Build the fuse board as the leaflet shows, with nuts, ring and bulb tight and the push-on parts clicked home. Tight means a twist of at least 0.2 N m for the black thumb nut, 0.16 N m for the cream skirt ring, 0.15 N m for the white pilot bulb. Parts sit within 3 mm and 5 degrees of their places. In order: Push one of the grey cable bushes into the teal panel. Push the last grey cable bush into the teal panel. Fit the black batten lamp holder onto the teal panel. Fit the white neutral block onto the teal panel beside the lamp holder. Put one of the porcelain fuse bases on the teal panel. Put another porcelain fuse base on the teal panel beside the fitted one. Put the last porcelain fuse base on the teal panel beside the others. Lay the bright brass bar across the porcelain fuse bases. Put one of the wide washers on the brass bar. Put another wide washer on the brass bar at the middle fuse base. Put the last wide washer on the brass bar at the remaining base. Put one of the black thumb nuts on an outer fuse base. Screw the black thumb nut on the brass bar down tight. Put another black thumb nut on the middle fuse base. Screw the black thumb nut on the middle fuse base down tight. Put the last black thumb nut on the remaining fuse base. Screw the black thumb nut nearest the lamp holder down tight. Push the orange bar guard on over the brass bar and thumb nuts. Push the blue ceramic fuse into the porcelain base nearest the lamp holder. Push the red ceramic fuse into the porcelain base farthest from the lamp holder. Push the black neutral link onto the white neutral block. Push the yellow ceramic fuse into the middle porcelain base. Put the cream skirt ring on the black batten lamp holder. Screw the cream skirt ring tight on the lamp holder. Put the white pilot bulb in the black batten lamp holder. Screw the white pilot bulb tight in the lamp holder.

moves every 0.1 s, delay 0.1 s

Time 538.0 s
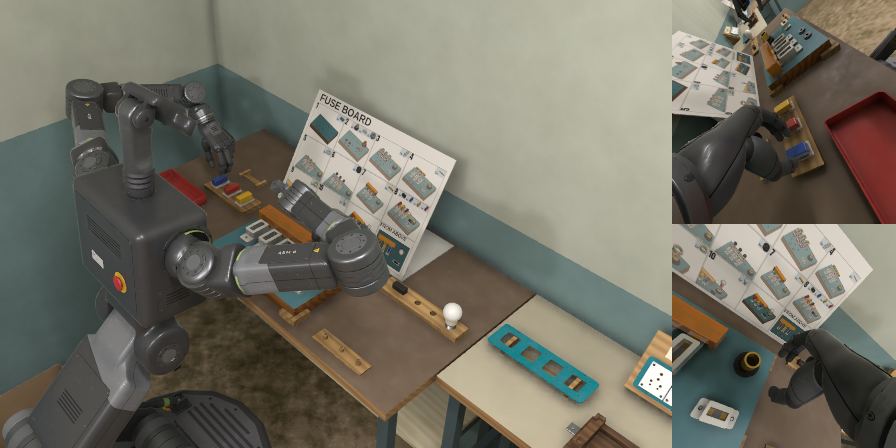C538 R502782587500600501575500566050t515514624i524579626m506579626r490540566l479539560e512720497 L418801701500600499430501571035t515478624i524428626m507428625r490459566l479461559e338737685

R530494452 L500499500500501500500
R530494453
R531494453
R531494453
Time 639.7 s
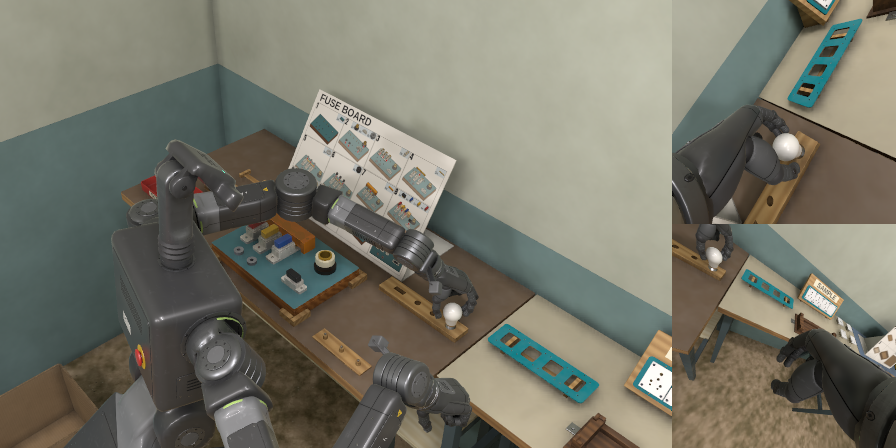C538 R550777458500600500588500547028t515525625i524568625m507568625r490541566l479539559e484752386 L572804555500600500402500479051t516486624i523421625m507420625r490460566l479461559e480746592

Lt500496500i500504500m500505500
Li500504500m500505500
Lt500501500i500504500m500502500
L499499500t500499500i500499500
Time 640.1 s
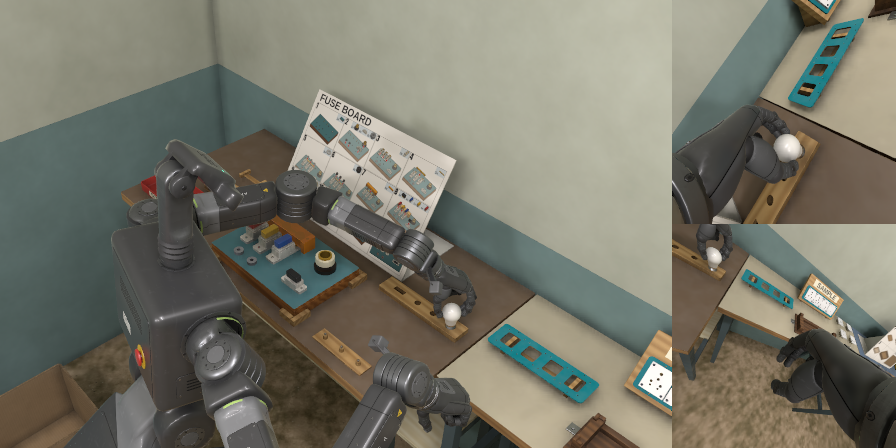C538 R550777458500600500588500547028t515525625i524568625m507568625r490541566l479539559e484752386 L572804555500600500402500478041t515482624i523426625m507427625r490460566l479461559e480747592

Lt501493499i500501500m500502499r500500499
Lt501486498i500503499m500505498r500500497l501499498
Lt501483497i500507499m500507498
Lt501485498r500500497l501500497
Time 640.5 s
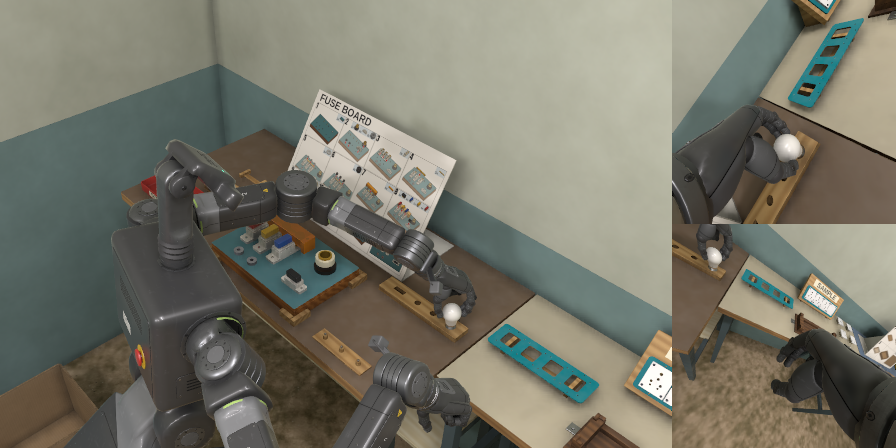C538 R550777458500600500588500547028t515525625i524568625m507568625r490541566l479539559e484752386 L572804555500600500402500478039t515481624i524427625m507427625r490460565l479461559e480747592

L498493500t501485497i499508499m499508498r500500497l500500498
L498482500r500500497l500500498e499499501
L496470503500499500500r500500497l500500498e498495504
L490464506500496500500m500508498r500500497l500499498e496487508
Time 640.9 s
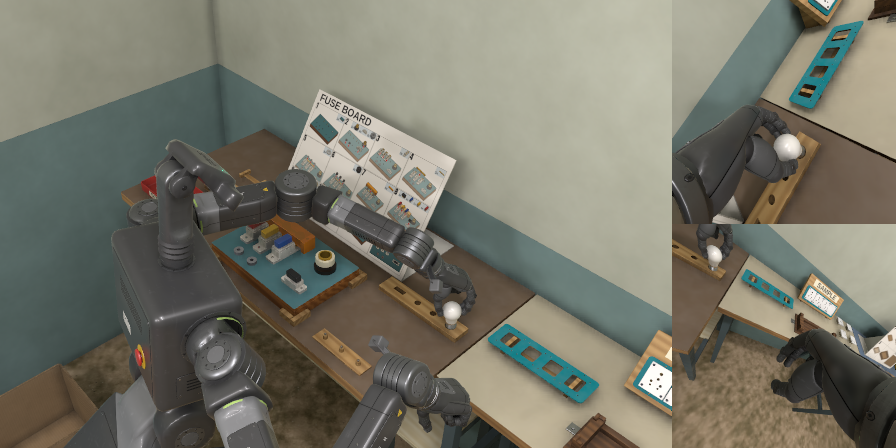C538 R550777458500600500588500547028t515525625i524568625m507568625r490541566l479539559e484752386 L572801555500600500402500478037t515480624i524428625m506428625r490460561l479461556e480747592

L480463512500492500500e492480516
L469467517500487500500r500499498l500499498e487479524
L459475524500482500500e482482530
L453483527500479501500e479486531
